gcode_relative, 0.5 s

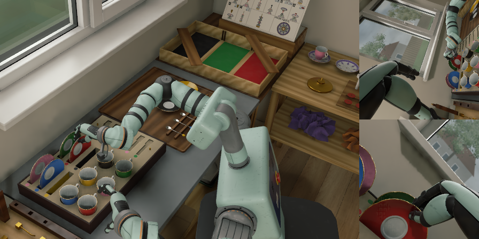R 705 -144 121, 55 -20 -81, 75 -30 58, 0, tips 13 32 104, 21 45 106, 4 44 105. L 471 311 330, 58 -26 -77, -30 81 -50, 81, tips 13 10 103, 18 -89 104, 3 -90 105. Camera 241 1026 1259, 7 -77 -64, -99 -15 7

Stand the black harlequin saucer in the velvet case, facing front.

T1 G91 G1 X0.0 Y0.0 Z0.0 A0.0 B0.0 C0.0 S17.4
T1 M100 (thumb) 0.0 -8.4 0.4
T1 M100 (index) 0.3 10.1 0.1
T1 M100 (middle) 0.2 11.0 0.3
